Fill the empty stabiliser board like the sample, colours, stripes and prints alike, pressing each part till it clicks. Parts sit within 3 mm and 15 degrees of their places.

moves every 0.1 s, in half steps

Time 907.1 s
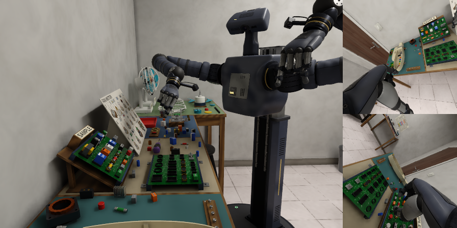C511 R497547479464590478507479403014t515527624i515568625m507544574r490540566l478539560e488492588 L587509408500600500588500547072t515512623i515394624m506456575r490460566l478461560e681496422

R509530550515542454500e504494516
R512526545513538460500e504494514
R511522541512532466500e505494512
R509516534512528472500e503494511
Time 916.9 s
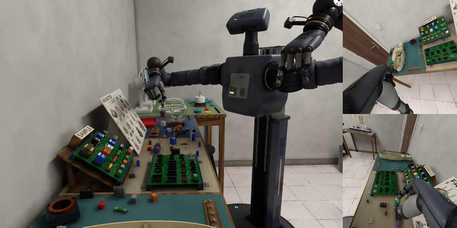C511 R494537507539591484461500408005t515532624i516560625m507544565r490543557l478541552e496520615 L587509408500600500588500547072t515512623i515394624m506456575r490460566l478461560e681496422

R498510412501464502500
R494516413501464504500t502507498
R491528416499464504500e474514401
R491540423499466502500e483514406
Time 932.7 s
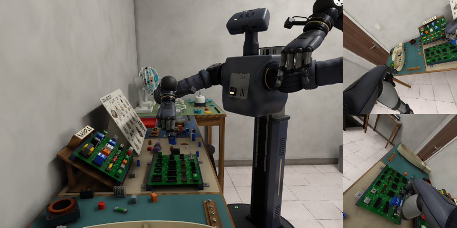C511 R503566466500600501493501400008t515530624i516561625m507545562r490543556l478542551e490539565 L587509408500600500588500547072t515512623i515394624m506456575r490460566l478461560e681496422

R496544432498494501500
R497546460498494501500
R497540480498496499500
R500530494498498499500
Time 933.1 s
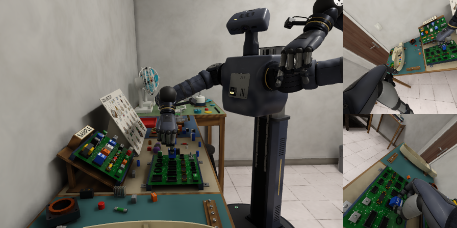C511 R503575455500600500497500400008t515530624i516561625m507545562r490543556l478542551e494543557 L587509408500600500588500547072t515512623i515394624m506456575r490460566l478461560e681496422

R500514500
R499504502
hold
hold
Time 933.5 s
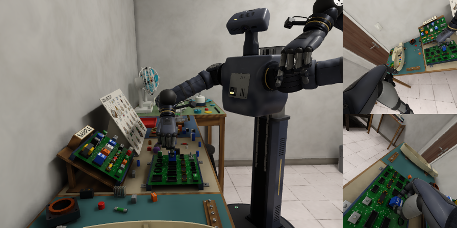C511 R503577455500600500498500400008t515530624i516561625m507545562r490543556l478542551e494544557 L587509408500600500588500547072t515512623i515394624m506456575r490460566l478461560e681496422

R499502502500502500500t502512497i502489497m500500501e498494501
R499504502502504501500t503523492i504479492m500500502r500500501l501499501
R499504502t504534485i506468484
R500506500500502500500t504534484i505466482
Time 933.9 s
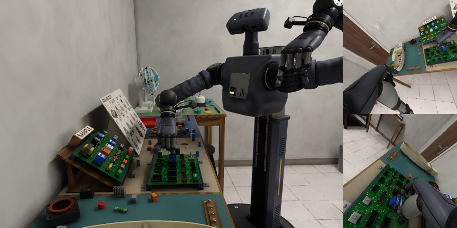C511 R502578455500600500496500400006t515532624i517561626m507545564r490543557l478541552e494543557 L587509408500600500588500547072t515512623i515394624m506456575r490460566l478461560e681496422

R500508500t505534484i504465482m500500499r500500499l500500499
R500508500
R499514502500496500500
R499522502500494500500
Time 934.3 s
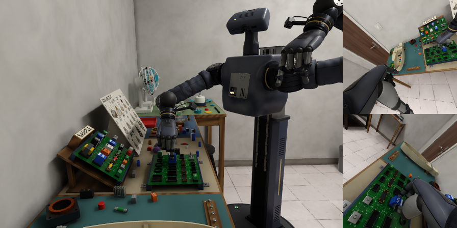C511 R502580455500600500497500400006t515532624i516561626m507545563r490543556l478541551e494544557 L588509408500600500588500547072t515512623i515394624m506456575r490460566l478461560e681496422

R499532502500492500500
R499540504502492501500
R497540503
Rt504533485i507464481
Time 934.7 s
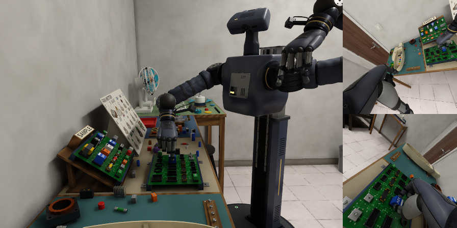C511 R502582455499600499501499400006t516532623i516561625m507545563r490543556l478541551e494545558 L588509408500600500588500547072t515512623i515394624m506456575r490460566l478461560e681496422

hold
hold
R499514502505502497500
R498500499505504497500t502526490i505473488
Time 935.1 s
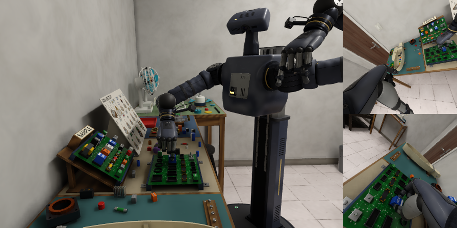C511 R503581455500600500500500400006t515531624i516560625m507545563r490543556l478541551e494545558 L588509408500600500588500547072t515512623i515394624m506456575r490460566l478461560e681496422

R498498499502504499500t501509498i502490497
R499498502500504500500t500500499i500501500
R499494502t500499500i499502500
R500490500t500498500i499503500
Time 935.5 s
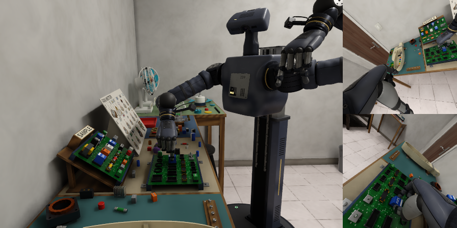C511 R502581455500600500498500400010t515529624i516563626m507545563r490543556l478541551e494545558 L587509408500600500588500547072t515512623i515394624m506456575r490460566l478461560e681496422

R500482500t500496500i499503500
R501476502t500496500i500505500m500501503r500499502l500500503
R498472520500502500500t500498500i500503499m500499504r500498506l500499503
R496472543501504498500t500498501i500503500m500499508r500500505l501498506
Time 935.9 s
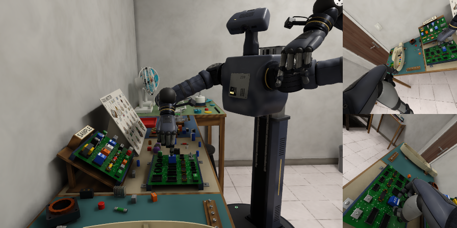C511 R502575458500600500497500400016t515525624i515567625m507544566r490541560l478541554e493543559 L587509407500600500588500547072t515512623i515394624m506456575r490460566l478461560e681496422

R492478573501508498500i500502500m500500505r500499503l501499504
R489488597501510498500t500499500m500501504r500500502l500500503
R490496609499510496500m500500502r500500502l500500502e494494609
R489498611499510496500m499500502r500500502e503494613
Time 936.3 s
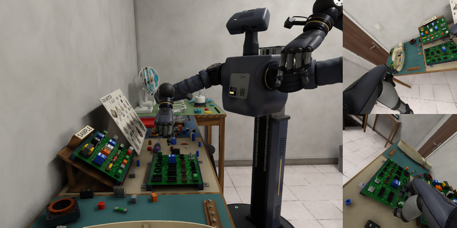C511 R500573479502600499490500401018t515524624i515570626m507544572r490541563l478540558e491542578 L587509408500600500588500547072t515512623i515394624m506456575r490460566l478461560e681496422

R489500611501510496500r500500502e512492612
R490500609501510496500m500500502r500500502l501500501
R490502609499510496500r500500502
R490502609499510496500r500499501
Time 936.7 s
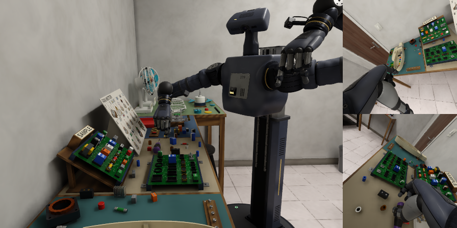C511 R498573501504600499482499402018t515524624i515570626m506544573r490541565l479540559e495540604 L587509408500600500588500547072t515512623i515394624m506456575r490460566l478461560e681496422

R489500611501510496500r500499501l500499501
R489500611501510496500
R488500609501510496500
R488500609499510496500
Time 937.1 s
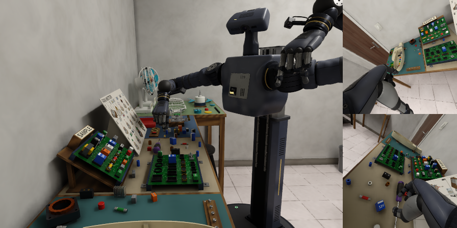C511 R495573528507600498474500404018t515524624i515570626m507544574r490540566l479539560e507530629 L587509408500600500588500547072t515512623i515394624m506456575r490460566l478461560e681496422

R490500609499510496500
R490500609499510496500
R489500611501510496500
R487500611501510496500
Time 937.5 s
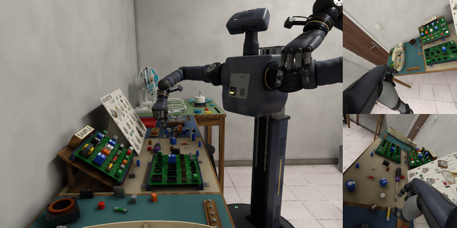C511 R492572553509600497466500406018t515524624i515570626m507544574r490540566l479539560e525511647 L587509408500600500588500547072t515512623i515394624m506456575r490460566l478461560e681496422

R487502611499510496500
R487502611499510498500e576432524
R490500609499510498500e574452519
R490500609499510496500
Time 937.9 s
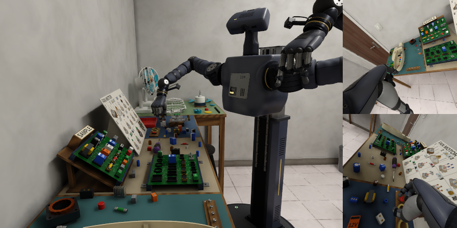C511 R490573578511599495459500409018t515524624i515570626m507544574r490540566l479539560e543495653 L587509408500600500588500547072t515512623i515394624m506456575r490460566l478461560e681496422

R489502611499510496500
R490506609499508496500
R490510609499508498500
R490516607499510498500
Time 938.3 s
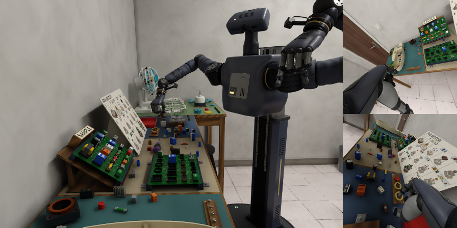C511 R487574602513599492452499412018t515524624i515570626m507544574r490540566l479539560e554492655 L587509408500600500588500547072t515512623i515394624m506456575r490460566l478461560e681496422

R491522595501508498500
R493528577501506498500
R495532548501506498500
R495532524501504498500
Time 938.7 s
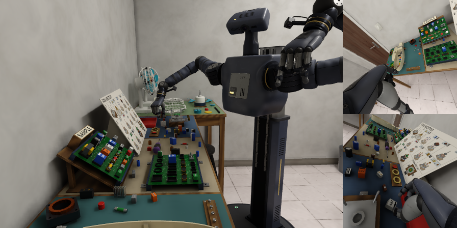C511 R485581617514599491447500415018t515524624i515570626m507544574r490540566l479539560e556495656 L587509408500600500588500547072t515512623i515394624m506456575r490460566l478461560e681496422

R499520510
hold
hold
hold
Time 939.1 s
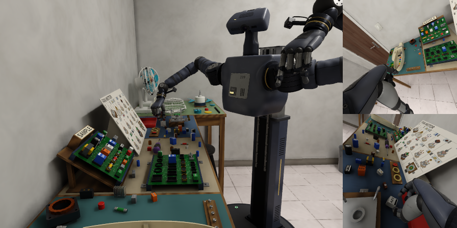C511 R485582617515599491447500415018t515524624i515570626m507544574r490540566l479539560e555496656 L587509408500600500588500547072t515512623i515394624m506456575r490460566l478461560e681496422

R509514492500502500500
R516526488t500503500i500495500
R513522491t500504500
R505512495i500494500
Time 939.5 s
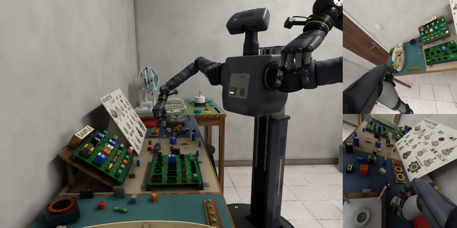C511 R488586616515599491446500416013t515527624i515566626m507544574r490540566l479539560e555496656 L587509408500600500588500547072t515512623i515394624m506456575r490460566l478461560e681496422

Rt500504500i500494500
Ri500494500
R500500500t500503500i501494500
Ri501496498
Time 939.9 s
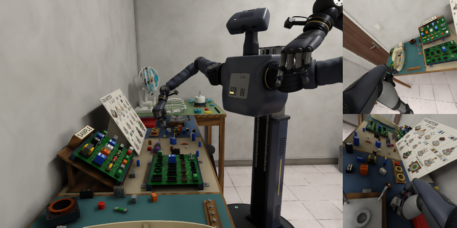C511 R488587616514599491446500416009t515528625i516561626m507544574r490540566l479539560e555496656 L587509408500600500588500547072t515512623i515394624m506456575r490460566l478461560e681496422

R500498500t500508498i501492497m500500498r500500498l500501498
R501482498t501512497i502489496m500500497r500500497l501500497
R500460492500496500500t501511497i501491497m500500497r500500497l501501497
R501440473500494500500i501490497m500500497r500500497l501501497
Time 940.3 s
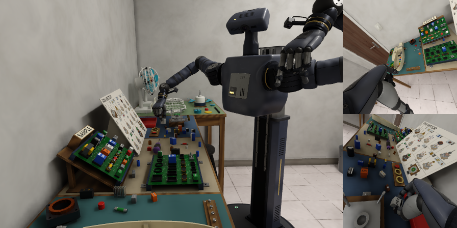C511 R488581614515599491448500415008t515529624i516561625m507544571r490540563l479539557e557495656 L587509408500600500588500547072t515512623i515394624m506456575r490460566l478461560e681496422

R505432454500494500500t501509498m500500497r500500497
R505440431500492500500i501491498m500500497r500500497l500500498
R506452412500490500500m500500497r500500497l500500498
R507466402499490498500m500500497l500500498
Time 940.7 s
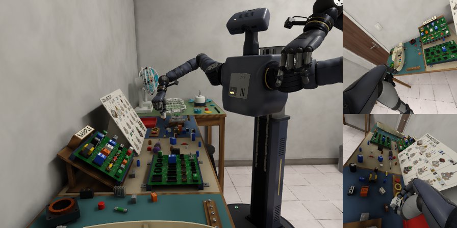C511 R489568597515599493454500411009t515529624i515560626m507544567r490540560l479540554e557491655 L587509408500600500588500547072t515512623i515394624m506456575r490460566l478461560e681496422

R506478398499492498500m500500497r500501497l500501498
R507488396500492500500
R507494396499492502500m500500497l500501498
R507496396498492501500r500501499
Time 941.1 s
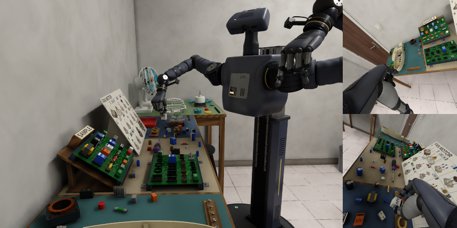C511 R491566577516599494459501409009t515529624i515560626m507545564r490541557l479541552e546493653 L587509408500600500588500547072t515512623i515394624m506456575r490460566l478461560e681496422

R509498395498492499500
R507500394500492500500
R507500396500492500500i501492497r499501499
R507500396498492499500
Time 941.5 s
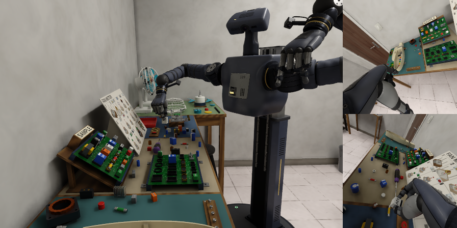C511 R493566554516599495465501406009t515529624i515560626m507545563r490542557l478541551e529506649 L587509408500600500588500547072t515512623i515394624m506456575r490460566l478461560e681496422

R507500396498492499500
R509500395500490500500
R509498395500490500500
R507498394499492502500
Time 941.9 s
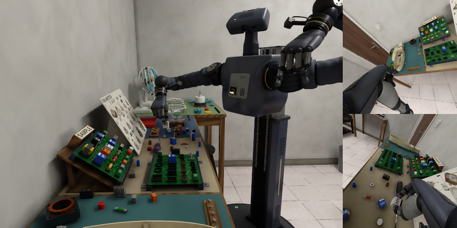C511 R495566527517598496473500404009t515529624i515561625m507545563r490542556l478541551e510528633 L587509408500600500588500547072t515512623i515394624m506456575r490460566l478461560e681496422

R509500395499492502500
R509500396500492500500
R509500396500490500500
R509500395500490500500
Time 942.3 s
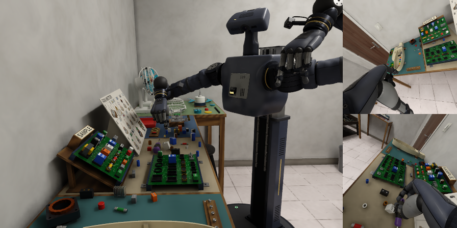C511 R497566504517598497480501402000t516537623i517554623m507544563r490542556l478541551e498540609 L587509408500600500588500547072t515512623i515394624m506456575r490460566l478461560e681496422

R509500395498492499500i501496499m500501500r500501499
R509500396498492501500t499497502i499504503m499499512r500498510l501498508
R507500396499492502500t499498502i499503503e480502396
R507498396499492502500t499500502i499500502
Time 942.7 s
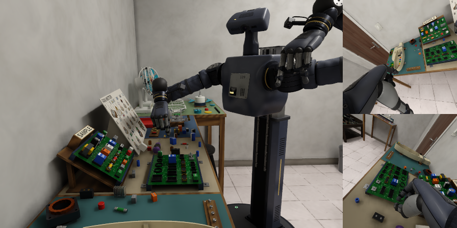C511 R499566480517598498486501401000t515535624i516556626m506543573r490540565l479539558e492543585 L587509408500600500588500547072t515512623i515394624m506456575r490460566l478461560e681496422

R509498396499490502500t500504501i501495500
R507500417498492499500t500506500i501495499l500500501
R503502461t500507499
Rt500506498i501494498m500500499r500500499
